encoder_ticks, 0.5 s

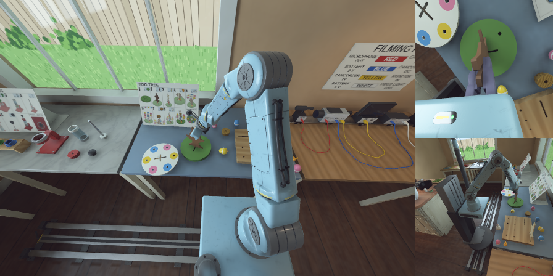R joints -13 38 14 115 56 17 71, 514 273 172, 17 46 -87, 94 -34 0, 5. Torso joints 576. Base. Head 2 53. Camera 15 187 775, 61 2 -80, 4 -100 0
1903,2479,2211,3359,2685,2239,2854,5,576,0,0,2048,2071,2648

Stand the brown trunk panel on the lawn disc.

1902,2479,2211,3359,2686,2237,2854,30,576,0,0,2048,2070,2648
